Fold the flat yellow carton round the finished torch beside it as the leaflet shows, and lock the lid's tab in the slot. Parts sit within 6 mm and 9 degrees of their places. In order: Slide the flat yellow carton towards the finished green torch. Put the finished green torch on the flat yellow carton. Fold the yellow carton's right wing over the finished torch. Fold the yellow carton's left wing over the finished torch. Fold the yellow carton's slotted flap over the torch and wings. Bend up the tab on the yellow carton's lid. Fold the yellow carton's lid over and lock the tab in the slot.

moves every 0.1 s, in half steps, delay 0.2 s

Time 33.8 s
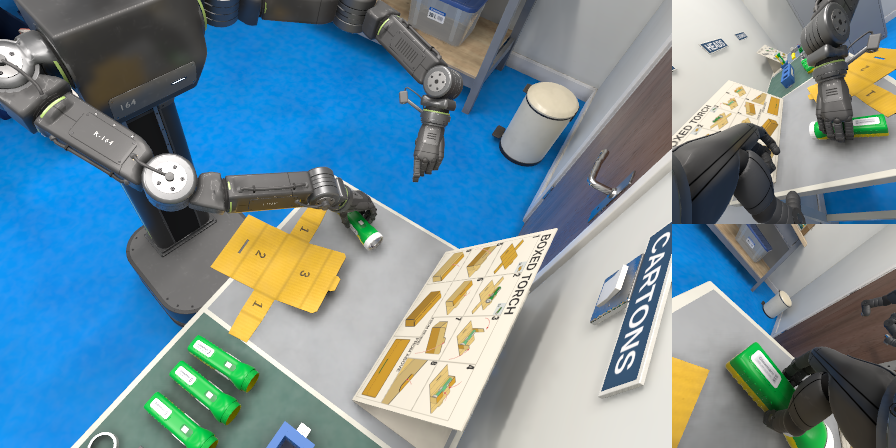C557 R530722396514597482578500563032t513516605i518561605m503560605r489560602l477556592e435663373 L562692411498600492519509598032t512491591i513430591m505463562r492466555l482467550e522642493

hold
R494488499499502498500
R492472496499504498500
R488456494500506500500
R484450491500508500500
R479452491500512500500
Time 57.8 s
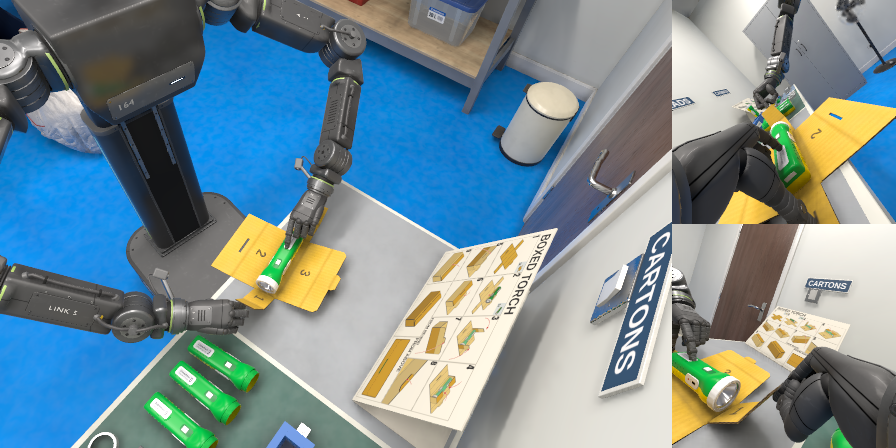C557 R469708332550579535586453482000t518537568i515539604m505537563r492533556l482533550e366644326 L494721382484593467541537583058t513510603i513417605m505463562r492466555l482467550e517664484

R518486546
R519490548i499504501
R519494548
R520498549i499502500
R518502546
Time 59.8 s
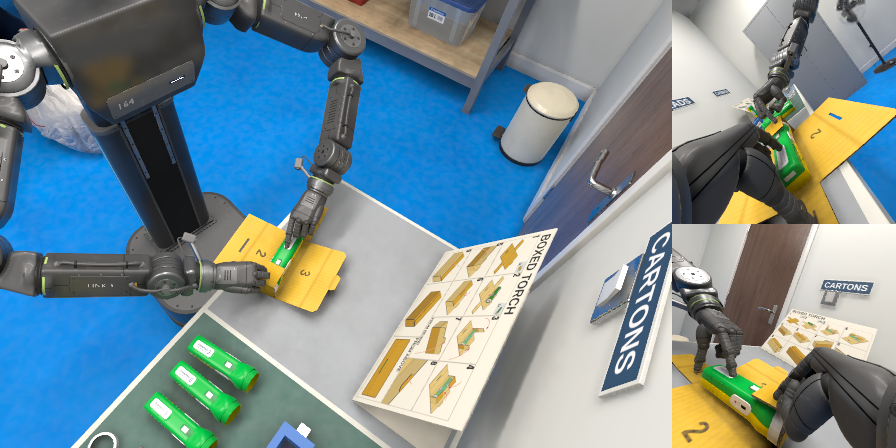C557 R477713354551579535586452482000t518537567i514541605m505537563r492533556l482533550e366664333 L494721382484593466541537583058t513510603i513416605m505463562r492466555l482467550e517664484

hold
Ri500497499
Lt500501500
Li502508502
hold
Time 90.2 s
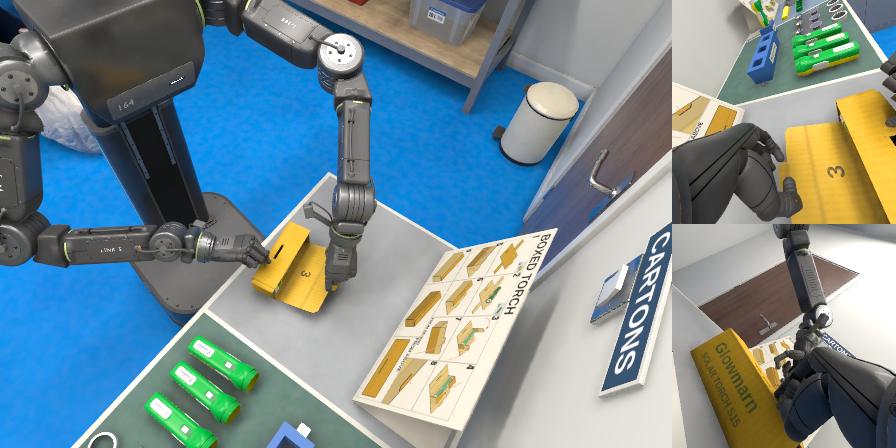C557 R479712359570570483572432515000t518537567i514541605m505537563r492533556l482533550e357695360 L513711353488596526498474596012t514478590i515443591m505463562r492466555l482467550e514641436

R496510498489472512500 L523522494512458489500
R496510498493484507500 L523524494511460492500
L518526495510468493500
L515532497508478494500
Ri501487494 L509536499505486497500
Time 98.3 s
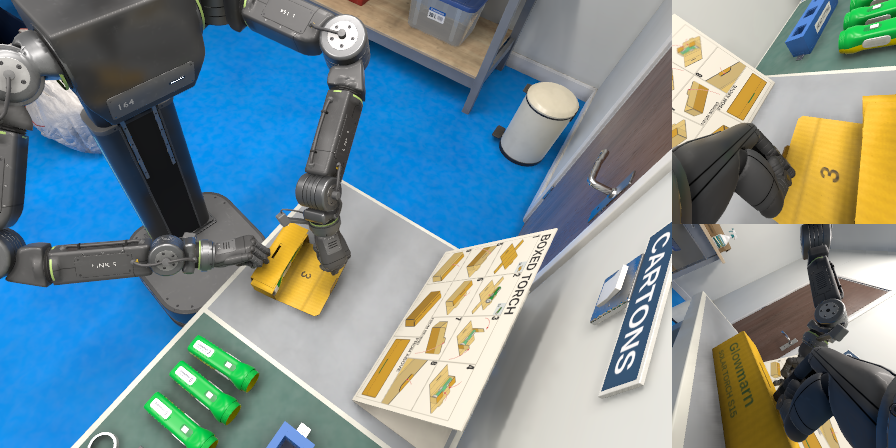C557 R478711359567574492571439535000t518537567i515539604m505537563r492533556l482533550e361677341 L510714360491598518454480586000t517463568i515462604m505464562r492466556l482467551e516632439

L476508549522498511500
L475508537517500510500
L476508529512500506500i500498501
L479506522508500504500
L484502519
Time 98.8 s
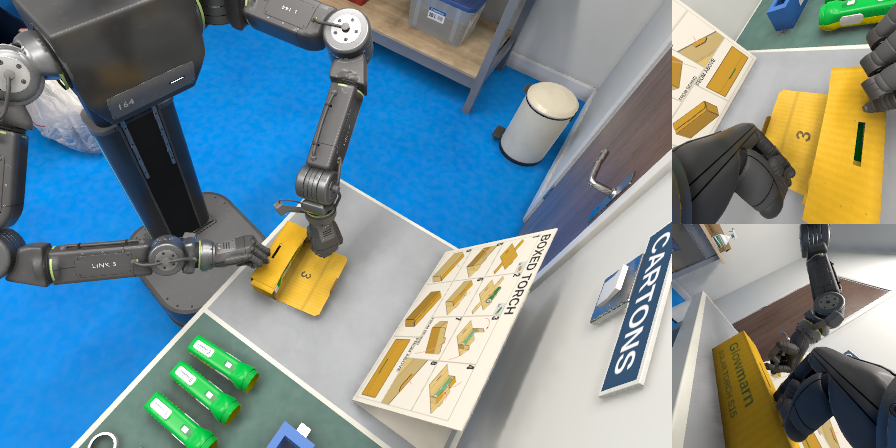C557 R478711359567574492571439535000t518537567i515539604m505537563r492533556l482533550e361677341 L504716372481592534455461581000t517463568i515461604m505464562r492466556l481468550e517630441

L490500517
L498500518
L503500518
L506500515
L506500513
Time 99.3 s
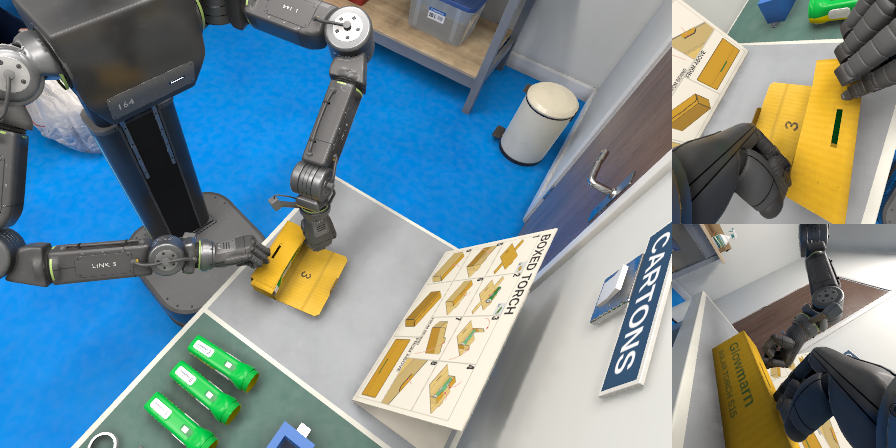C557 R478711359567574492571439535000t518537567i515539604m505537563r492533556l482533550e361677341 L501716377479591537456458579000t517463568i515459605m505464562r492466556l481468550e518630443

L505500511i500501500
L504500509
hold
Li500501499
hold
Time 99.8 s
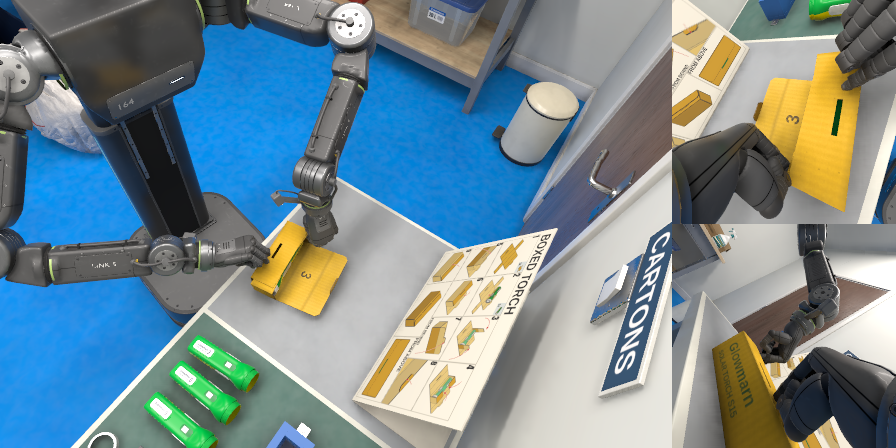C557 R478711359567574492571439535000t518537567i515539604m505537563r492533556l482533550e361677341 L502716379480591537456458579000t517463568i515459605m505464562r492466556l481468550e519630446

Li499501500
Li499502500
L502500503i499498501
Li500502499
hold
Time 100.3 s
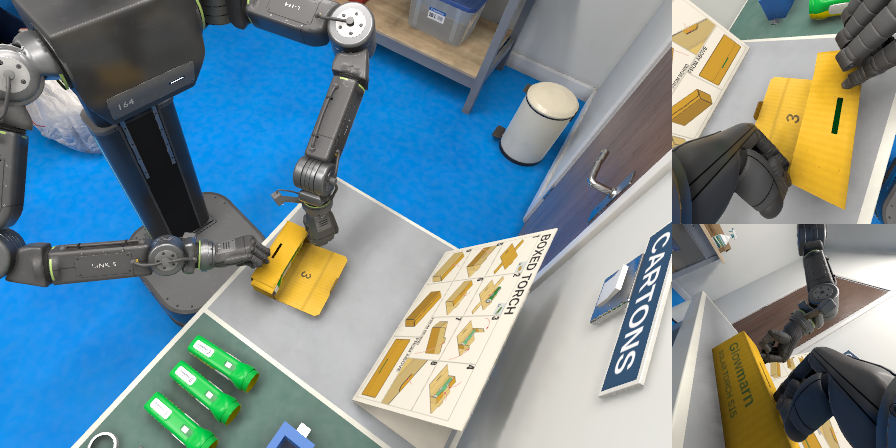C557 R478711359567574492571439535000t518537567i515539604m505537563r492533556l482533550e361677341 L502716379479591537456458579000t517463568i514459605m505464562r492466556l481468550e519630446

L502500499i500503499
L505500489e495494489
L508496477i500503499
L508494463496500498500
L506490452495500496500i500499500
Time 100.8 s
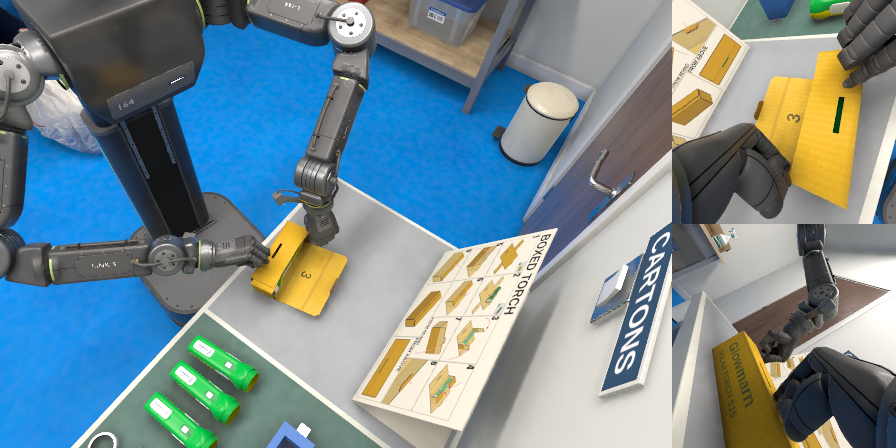C557 R478711359567574492571439535000t518537567i515539604m505537563r492533556l482533550e361677341 L503716379479591537456458579000t517463568i514460605m505464562r492466556l481468550e519630446

L505488448492500496500
L503488452492500496500
L503492469i500501500
hold
Li500500501
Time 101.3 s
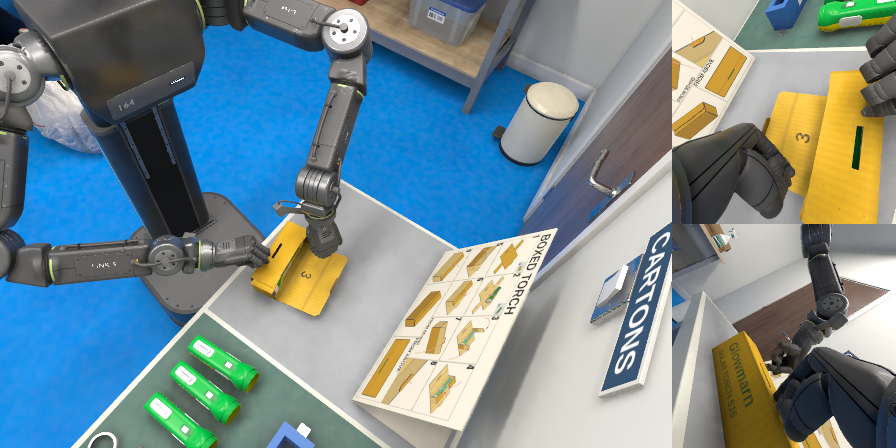C557 R478711359567574492571439535000t518537567i515539604m505537563r492533556l482533550e361677341 L504714370481592534455461581000t517463568i515461604m505464562r492466556l481468550e516630440

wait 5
L501500502
hold
hold
hold
L515502482
L531504464499500498500
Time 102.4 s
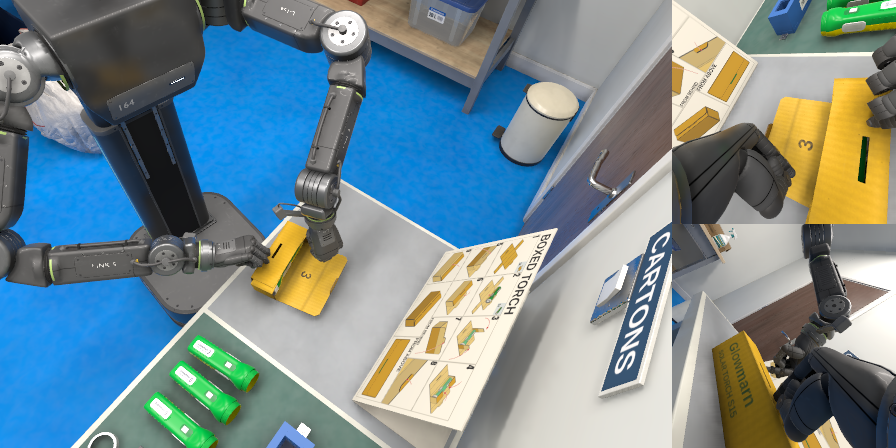C557 R478711359567574492571439535000t518537567i515539604m505537563r492533556l482533550e361677341 L505714368482593532455463581000t517463568i515461604m505464562r492466556l481468550e516630439

R497514500 L543506450
L547506448496500498500
L547506448
L547506448496500498500e470524457
R498512501 L544510452e466530455
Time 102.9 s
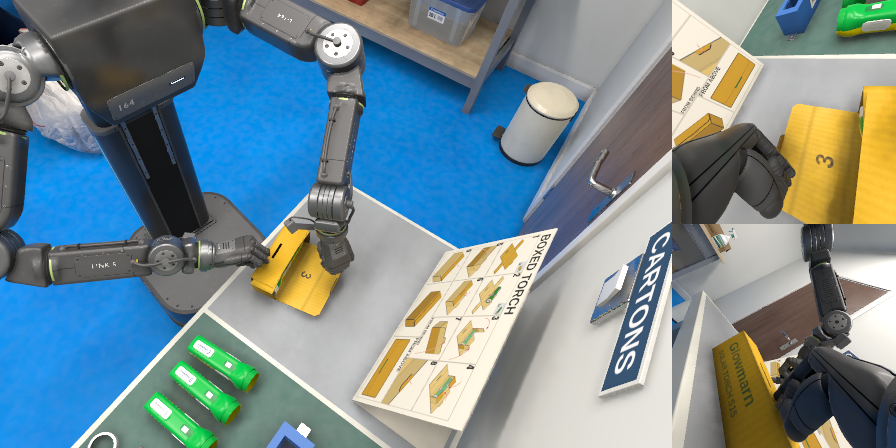C557 R478711359567574492571439535000t518537567i514539604m505537563r492533556l482533550e361677341 L513715359482593532455464582000t517463568i515461604m505464562r492466556l481468550e513635433

R496512501 L538518456499500498500
L528528471503500500500
L517540483507500503500
R498512501i503488494 L507540493508500504500
L500538500
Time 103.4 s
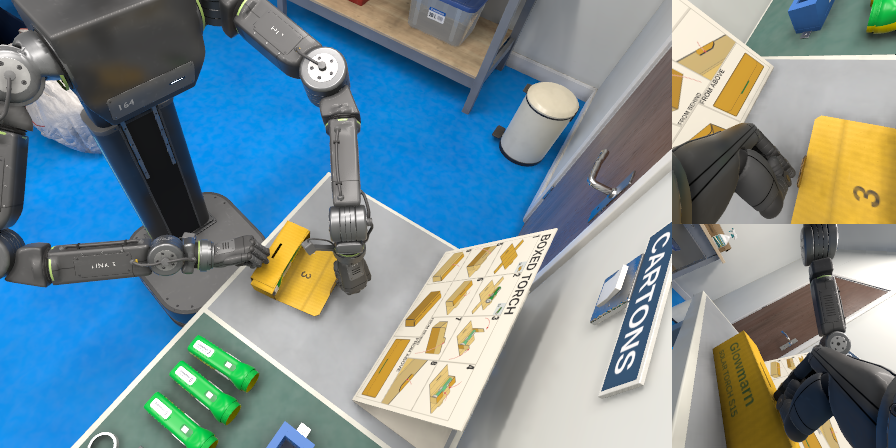C557 R478711359567574491571439535000t518537567i514540604m505537563r492533556l482533550e361677341 L520719351482593532455463581000t517463568i515461604m505464562r492466556l481468550e506641426

L493526505
Ri502489495 L490516507500500500500
L489506508
L487500506
L487492506
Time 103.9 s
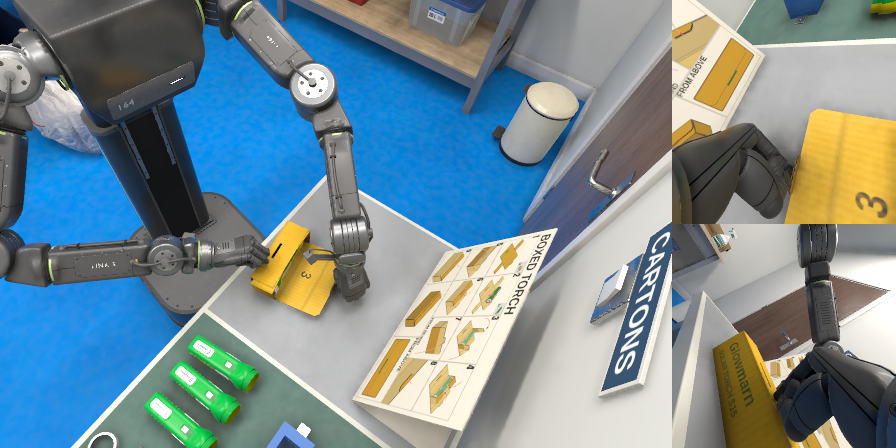C557 R478711359567574491571439535000t518537567i515540604m505537563r492533556l482533550e361677341 L519725351480592535456460580000t517463568i515461604m505464562r492466556l481468550e502648422

Ri502488494 L489484508496500498500
Ri502488494 L489476508495504496500
L487470509492508496500i500499500
Ri502489495 L485464510489508495500i500499500e529458528
L481458511485508493500i499499500
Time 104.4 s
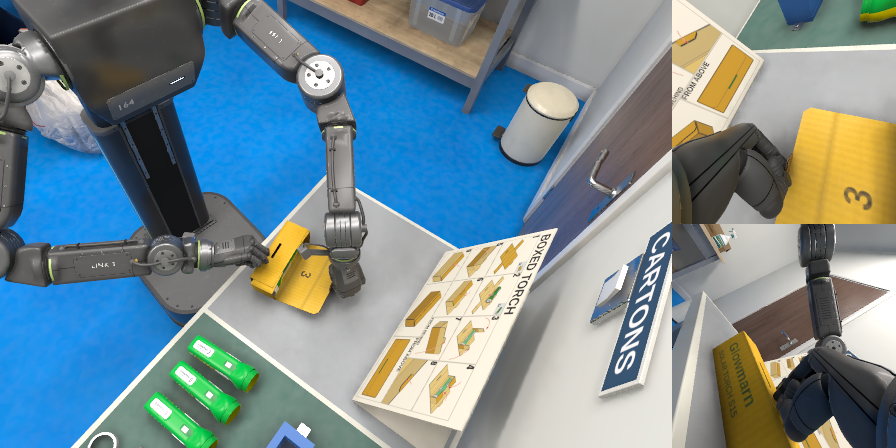C557 R478711359567574492571439535000t518537567i515539604m505537563r492533556l482533550e361677341 L517723352482593533456462581000t517463568i515460605m505464562r492466556l481468550e505645425

L476454514483508493500i499498501
Ri502489494 L473454517481508491500t501499500
L468454520480508492500i500499500
L463454521480508492500
Ri502491496 L456456524481508494500
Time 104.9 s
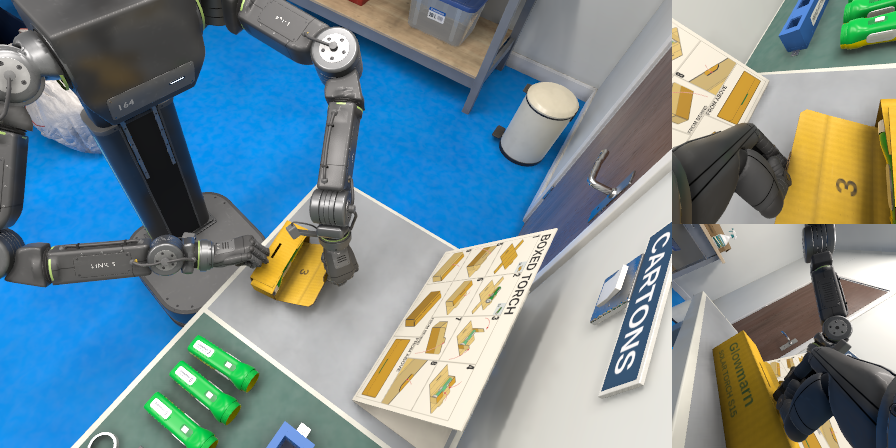C557 R478711359567574492571439535000t518537567i515539604m505537563r492533556l482533550e361677341 L513714354490597523459475588000t518463568i514456606m505464562r492466556l481468550e512635432

L452460526483508493500i500503499e517462535
L450468526484508494500e512468528
L448474527484508494500i500504499
Ri502490495 L447482530485508496500
L446488531484508494500
